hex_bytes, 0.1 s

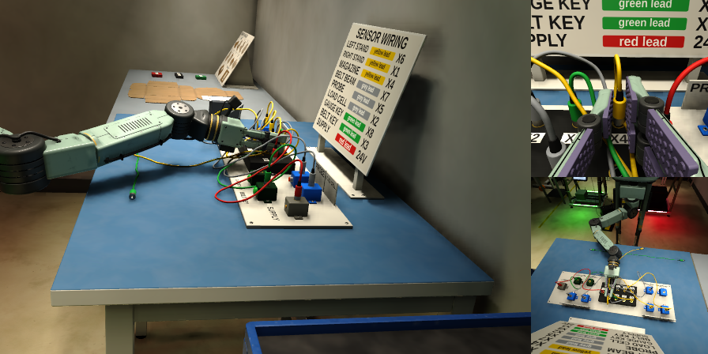R 57 324 1232, 97 18 18, 19 -1 -98, 11. Base. Camera 397, 3 32 95, 100 -9 0

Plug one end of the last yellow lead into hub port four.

85C8007EE800800800FFF800800800
